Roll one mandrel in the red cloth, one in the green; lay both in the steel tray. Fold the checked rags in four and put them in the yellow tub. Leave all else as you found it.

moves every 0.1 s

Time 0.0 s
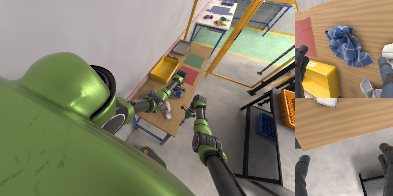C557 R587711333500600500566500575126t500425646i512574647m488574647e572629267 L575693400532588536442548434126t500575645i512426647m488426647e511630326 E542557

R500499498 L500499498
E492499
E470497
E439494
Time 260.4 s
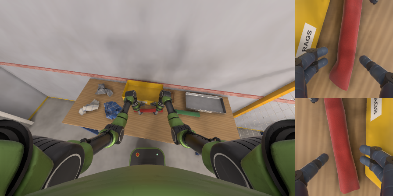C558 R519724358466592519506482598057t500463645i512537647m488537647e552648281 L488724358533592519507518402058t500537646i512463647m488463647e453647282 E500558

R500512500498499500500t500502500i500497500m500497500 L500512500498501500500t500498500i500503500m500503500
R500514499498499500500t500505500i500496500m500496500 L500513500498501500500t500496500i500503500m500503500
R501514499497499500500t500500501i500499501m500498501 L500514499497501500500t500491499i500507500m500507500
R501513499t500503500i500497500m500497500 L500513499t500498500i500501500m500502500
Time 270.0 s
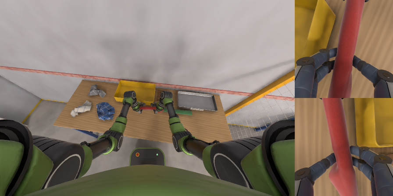C558 R519716357467590529510472596018t500481644i512517647m488515647e553651272 L487716357533590529510527404014t500517643i512484647m488488645e452651272 E500558

B500497499
B500498499
hold
R499499499 B500499500
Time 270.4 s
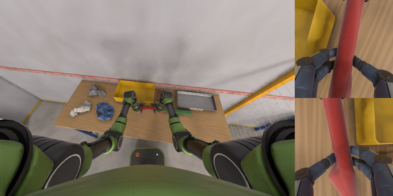C558 R519716357467590529510472596018t500481644i512517647m488515647e553651272 L488716357533590529510527404014t500517643i512484647m488488645e452651273 E500558

B500498499
B500496499
B500495499
B500494498
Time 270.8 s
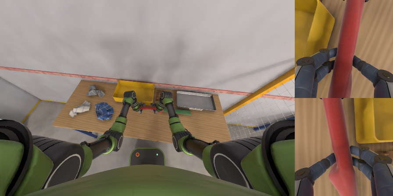C558 R519716357468590529510472596018t500481644i512517647m488515647e553651272 L488716357533590529510527404014t500517643i512484647m488488645e452651273 E500558

B499493498
B499492498
B500491497
B500490497
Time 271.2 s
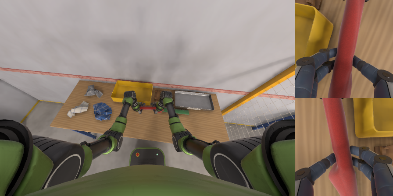C558 R519716357468590529510472596018t500481644i512517647m488515647e553651272 L488716357533590529510527404014t500517643i512484647m488488645e452651273 E500558

B499490497
B499490497
B499490497
B499489497
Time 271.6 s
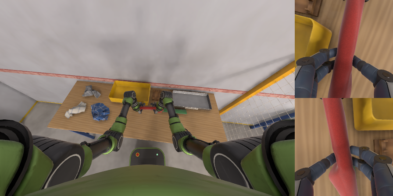C558 R519716357467590529510472596018t500481644i512517647m488515647e552651272 L488716357533590529510527404014t500517643i512484647m488488645e451651273 E500558

B499490497
B500491497
B500492498
B500492498
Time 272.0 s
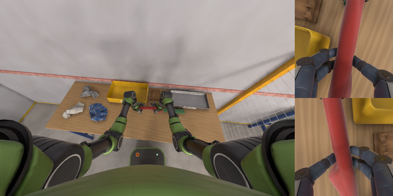C558 R519716357467590529510472596018t500481644i512517647m488515647e552651272 L487716357533590529510527404014t500517643i512484647m488488645e451651273 E500558

B499494498
B499495498
B500496499
hold
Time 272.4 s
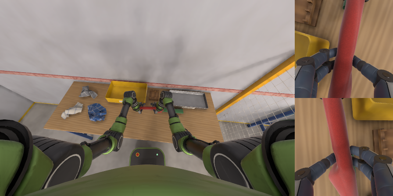C558 R519716357467590529510472596018t500481644i512517647m488515647e553651272 L487716357533590529510527404014t500517643i512484647m488488645e452651273 E500558

hold
B500499500
B500498499
B500497499
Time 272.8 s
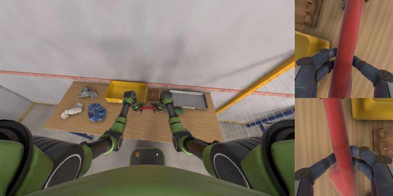C558 R519716357468590529510472596018t500481644i512517647m488515647e553651272 L488716357533590529510527404014t500517643i512484647m488488645e453651272 E500558

B499495499
B499493498
B500493498
B500492498
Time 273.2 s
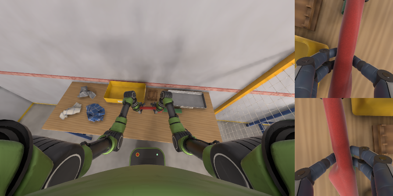C558 R519716357468590529510472596018t500481644i512517647m488515647e553651272 L488716357533590529510527404014t500517643i512484647m488488645e452651273 E500558

B499491497
B499491497
B500490497
B500490497
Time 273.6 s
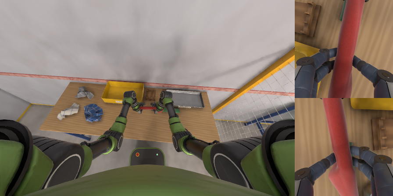C558 R519716357468590529510472596018t500481644i512517647m488515647e553651272 L488716357533590529510527404014t500517643i512484647m488489645e452651273 E500558

B499490497
B499490497
B499490497
B499490497
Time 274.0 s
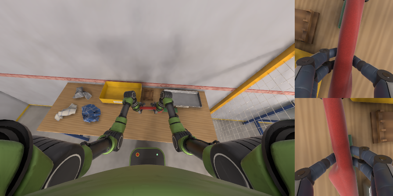C558 R519716357467590529510472596018t500481644i512517647m488515647e553651272 L488716357533590529510527404014t500517643i512484647m488489645e452651273 E500558

B499491498
B500492498
B500494498
B500495498
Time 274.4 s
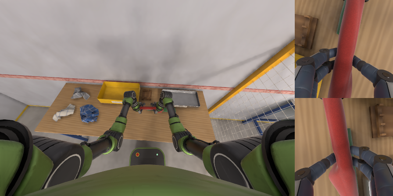C558 R519716357467590529510472596018t500481644i512517647m488515647e553651272 L487716357533590529510527404014t500517643i512484647m488489645e452651273 E500558

B500496499
B500497499
hold
hold
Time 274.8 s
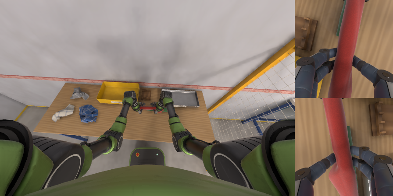C558 R519716357467590529510472596018t500481644i512517647m488515647e553651272 L487716357533590529510527404014t500517643i512484647m488489645e452651273 E500558

B500499500
B500498500
B500497499
B499497499
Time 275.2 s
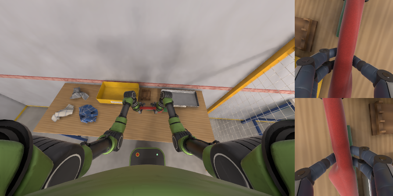C558 R519716357468590529510472596018t500481644i512517647m488515647e553651272 L488716357533590529510527404014t500517643i512484647m488489645e452651273 E500558

B499496499
B500495499
B500495498
B500494498
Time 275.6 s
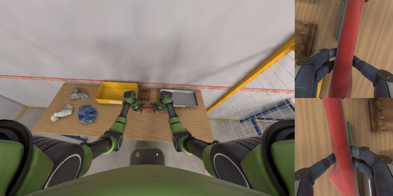C558 R519716357468590529510472596018t500481644i512517647m488515647e553651272 L488716357533590529510527404014t500517643i512484647m488489645e452651273 E500558

B499493498
B499493498
B500492498
B500491498
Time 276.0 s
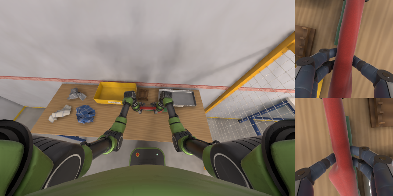C558 R519716357468590530510472596018t500481644i512517647m488515647e553651272 L488716357533590529510527404014t500517643i512484647m488489645e452651273 E500558

B499491497
B499491497
B500490497
B500490497
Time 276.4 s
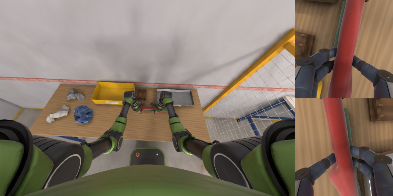C558 R519716357468590529510472596018t500481644i512517647m488515647e553651272 L488716357533590529510527404013t500517643i512484647m488489645e452651273 E500558

B499490497
B499490497
B499489497
B499489497
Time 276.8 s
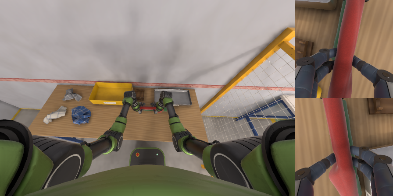C558 R519716357468590529510472596018t500481644i512517647m488515647e553651272 L488716357533590529510527404013t500517643i512484647m488489645e452651273 E500558

B499489497
B500489497
B500489497
B499490497
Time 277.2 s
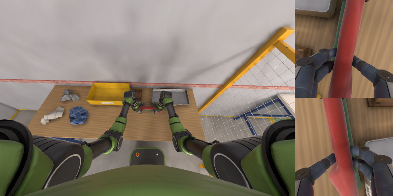C558 R519716357467590529510472596018t500481644i512517647m488515647e553651272 L488716357533590529510527404013t500517643i512484647m488489645e452651273 E500558

B499490497
B499490497
B499490497
B499490497
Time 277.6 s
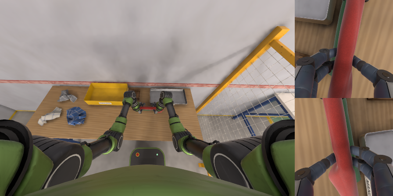C558 R519716357468590529510472596018t500481644i512517647m488515647e553651272 L488716357533590529510527404013t500517643i512484647m488489645e452651273 E500558

B500491497
B500492497
B500492498
B499492498
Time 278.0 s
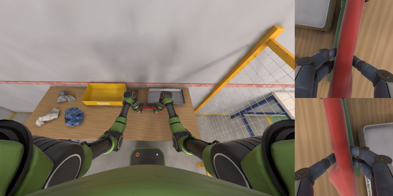C558 R519716357467590529510472596018t500481644i512517647m488515647e553651272 L487716357533590529510527404013t500517643i512484647m488489645e452651273 E500558

B499493498
B500494498
B500494498
B499495498
